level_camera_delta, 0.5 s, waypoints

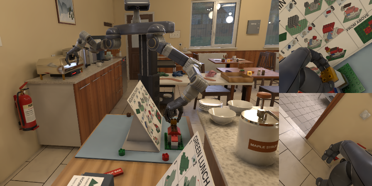R -533 188 1491, 0 100 0, -99 0 -13, 42, tips 14 18 124, 23 75 125, 6 75 125, -10 40 66, -21 39 60. L 170 430 915, -1 100 0, 99 1 -14, 25, tips 16 -27 124, 23 -67 125, 7 -67 125, -10 -43 56, -22 -42 51. Base. Camera 548, -1 29 96, 100 3 0

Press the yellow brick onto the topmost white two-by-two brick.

R500500500500501501501t500500500i500500500r500500500l500500500 L500505499500500500486t502469488i498517495m499515494r500501500l501500500 B501500500
